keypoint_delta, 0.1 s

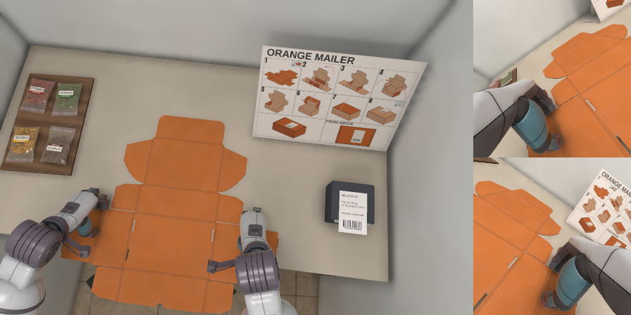R 32 991 85, -2 99 -11, 12 11 99, 55, tips 21 20 153, 30 95 154, 6 96 154. L -401 991 137, 0 99 -11, -12 -11 -99, 55, tips 21 -20 153, 30 -96 155, 6 -96 154. Base. Camera 1895, 0 95 31, 100 0 0

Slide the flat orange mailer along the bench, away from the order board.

R497487477502508523498496515t500502500i500498500m500498500 L511494502490500497506500503t500502500i500498500m500498500 B500500500
